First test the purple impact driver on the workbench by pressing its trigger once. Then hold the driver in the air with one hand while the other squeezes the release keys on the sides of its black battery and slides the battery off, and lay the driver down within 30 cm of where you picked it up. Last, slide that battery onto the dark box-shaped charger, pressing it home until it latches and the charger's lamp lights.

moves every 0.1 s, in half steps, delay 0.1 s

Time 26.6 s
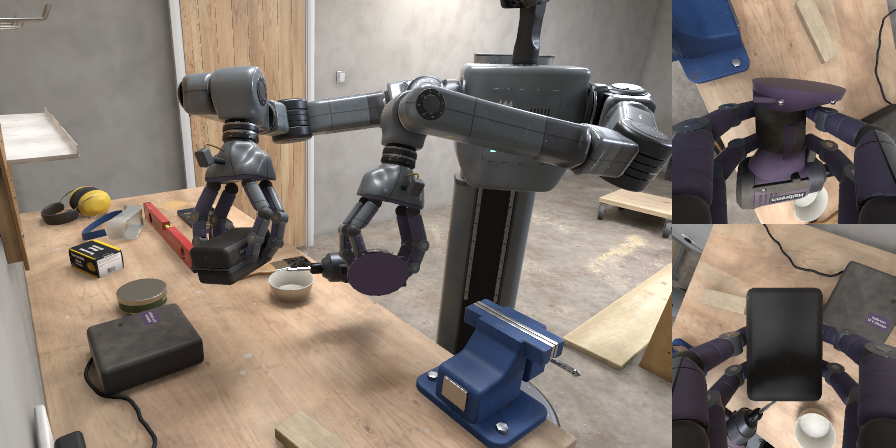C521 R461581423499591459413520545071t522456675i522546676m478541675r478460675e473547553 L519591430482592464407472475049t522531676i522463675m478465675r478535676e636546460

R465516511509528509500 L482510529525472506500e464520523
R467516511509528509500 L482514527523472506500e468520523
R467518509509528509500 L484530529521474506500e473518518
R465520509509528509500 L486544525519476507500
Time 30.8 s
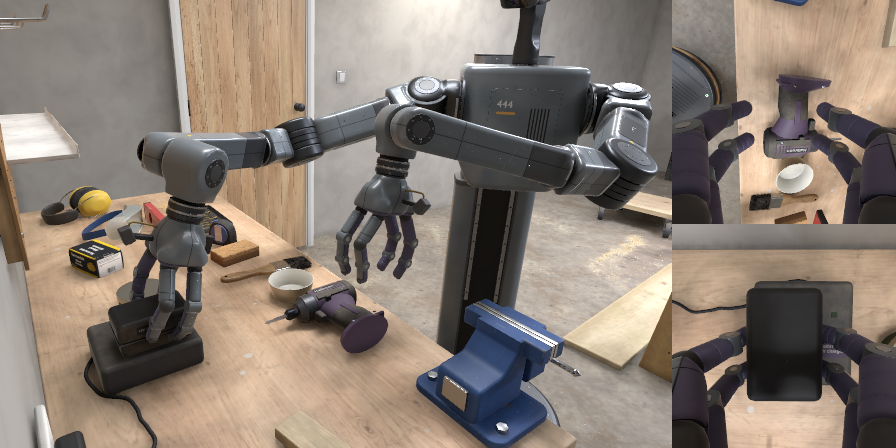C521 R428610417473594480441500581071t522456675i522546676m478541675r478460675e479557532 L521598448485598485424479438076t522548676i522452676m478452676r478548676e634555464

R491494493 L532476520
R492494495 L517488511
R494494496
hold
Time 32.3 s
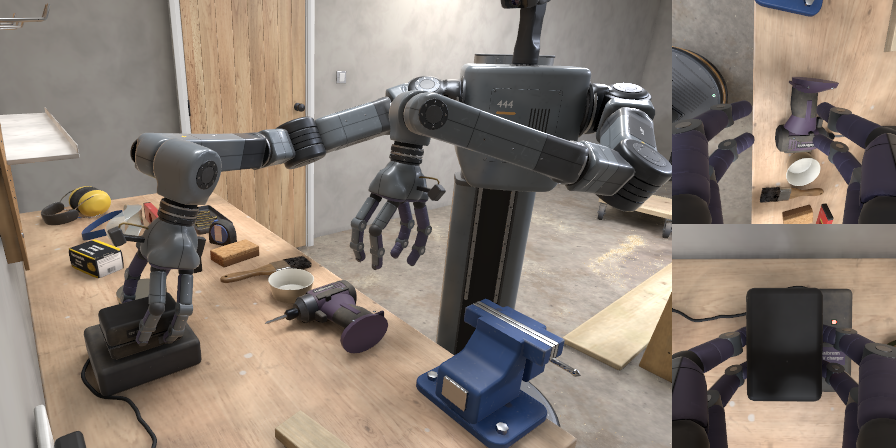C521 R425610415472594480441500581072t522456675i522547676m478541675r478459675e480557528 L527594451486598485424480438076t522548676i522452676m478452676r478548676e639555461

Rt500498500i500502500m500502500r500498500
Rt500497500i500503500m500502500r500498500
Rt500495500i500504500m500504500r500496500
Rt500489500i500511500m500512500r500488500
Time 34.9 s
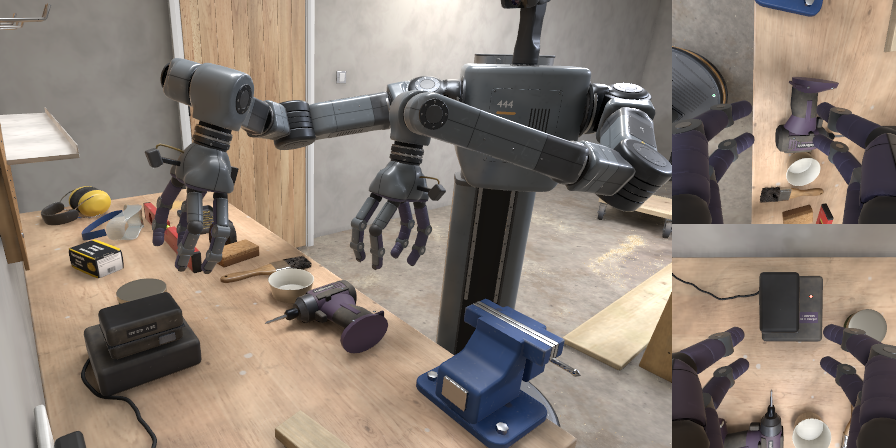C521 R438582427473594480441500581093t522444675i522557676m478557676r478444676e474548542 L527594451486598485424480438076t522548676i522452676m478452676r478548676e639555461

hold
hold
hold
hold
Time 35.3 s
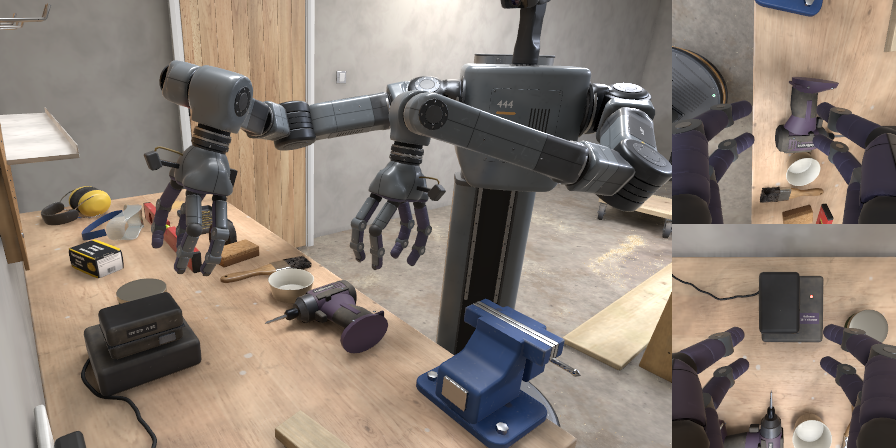C521 R438583427473594480441500581093t522444675i522557676m478557676r478444676e474549541 L527594450486598485424480438076t522548676i522452676m478452676r478548676e639555461

hold
hold
hold
hold
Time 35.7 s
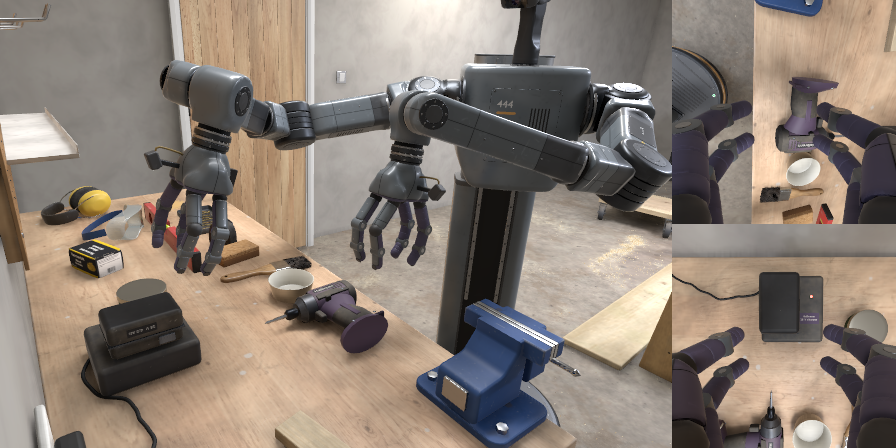C521 R438583427473594480441500581093t522444675i522557676m478557676r478444676e474549542 L527594450486598485424480438076t522548676i522452676m478452676r478548676e639555461

hold
hold
hold
hold
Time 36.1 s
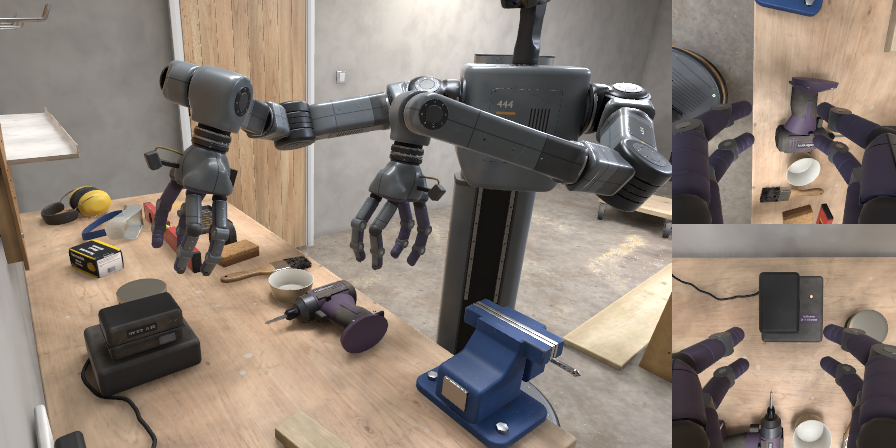C521 R438583427473594480441500581093t522444675i522557676m478557676r478444676e474549542 L527594450486598485424480438076t522548676i522452676m478452676r478548676e639555461

done
